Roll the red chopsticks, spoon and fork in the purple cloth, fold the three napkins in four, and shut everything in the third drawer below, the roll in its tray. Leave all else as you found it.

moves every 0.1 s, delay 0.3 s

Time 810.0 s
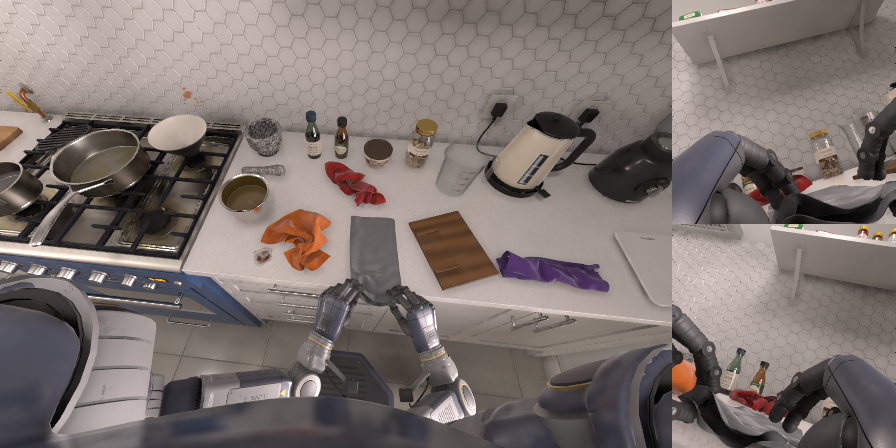C557 R534660296455546577503415553019t515530624i524564625m506564625r490540566l479539559e506612223 L511658300555546570497585447015t515467624i523438625m506438625r491460566l479461560e415622241 E506557

Rt500502500i500499500m500498500 Lt500492498i500504499r500500497
Rt500497501m500500501r500500501 Lt501498500i500502499m500502500r500500497l501499497
R500500499t500503499i500498499m500498499r500500499l501500500
Rt500500501i500499501m500499501r500500501 Lt501497499i500503499r500500497l500499498
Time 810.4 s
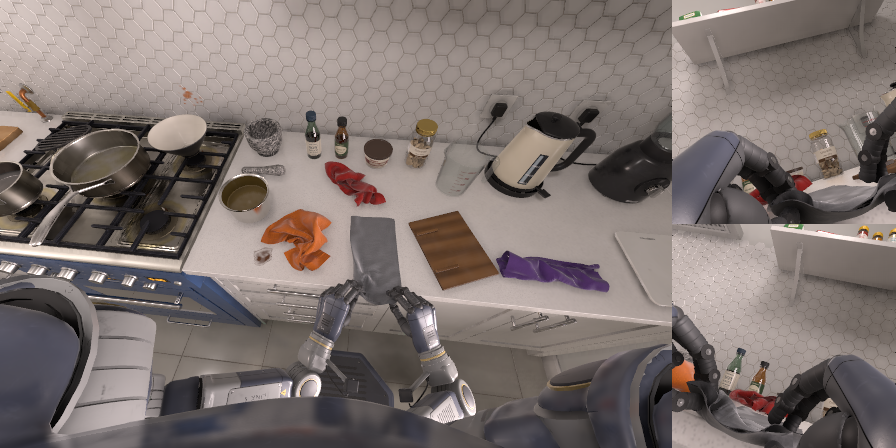C557 R534660296455546577503415553011t515535623i523561625m506561624r490540565l478539559e506612223 L512658300555545570497585447000t516456621i523443624m506443623r490460563l479461557e415622241 E506557

Rt500504499i500499500m500498499r500500499 Lt500499500i500503500l500500498
R500500499t501511497i499495499m500494498r500501498l500500498 Lt500500501i500502500m500501500r500499497l500500498
Rt499500500i500499500m500499500r501500500l500500501 Lt500499500m500502500l500499498
R500501499t500503499i500497499m500498499r500500499l500500499 L500501499t501492497i499505498m499505498
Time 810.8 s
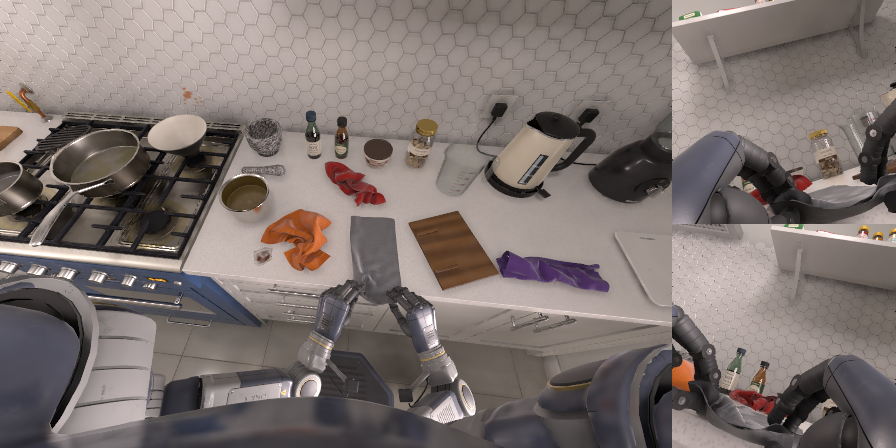C557 R534660296455546577503415553009t515535624i524560625m506560625r490540566l479539559e506612223 L512658300555545570497585447000t516456621i523443624m506443624r490460560l479460554e415622241 E506557

R500501498t501509497i499494498m499495498r500500498l500500498 Lt501490496i499507498m499506497r500498499
R500501498t502516494i499491497m499492497l501500497 L500501498t502487494i499508497m499507496l500499499
R500501498r500500497 L500501498t502486494m500507497
Rt502514494r500500497l501501498 Li498508497r499499499
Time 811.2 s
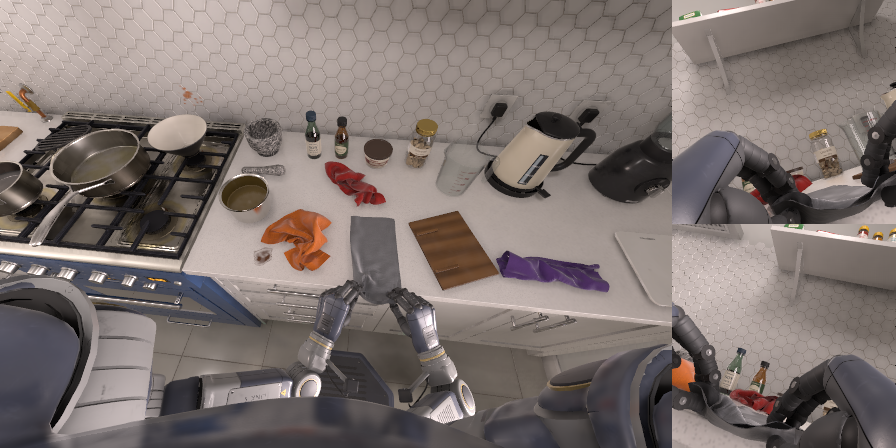C557 R534660296455546577503415553003t515539623i523558625m506557624r490540565l479539559e506612223 L512659300555546570497585447000t515457622i523443624m506444624r490459557l478459552e415622241 E506557

Rm500493497l500500498 L500501499
R501501499t502514494i498493497r500500497l500500498
Rl500500498
R500500499i498492497r500501497l500501498
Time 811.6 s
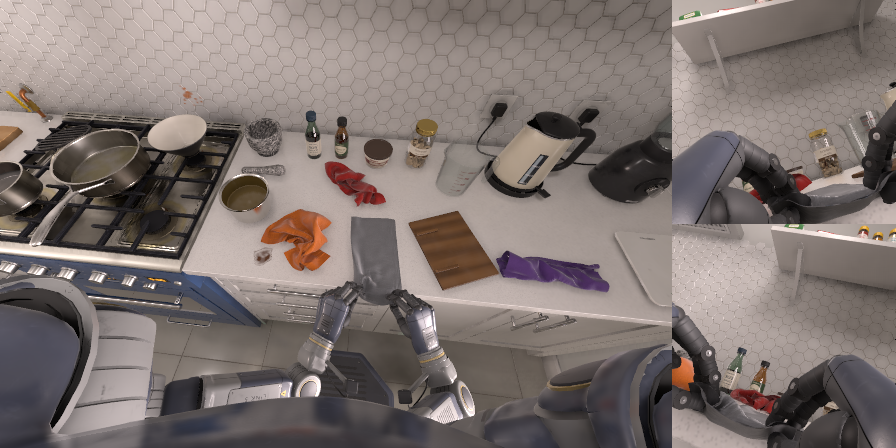C557 R534660295455546577503415553000t516543622i524555624m505554624r490540561l479539556e506612223 L511659300555545570497585447000t515456622i524444624m506445624r490458556l478458551e415622241 E506557

Rl500501498
Rt502515494
Rr499501499l500501499
Rl500501499
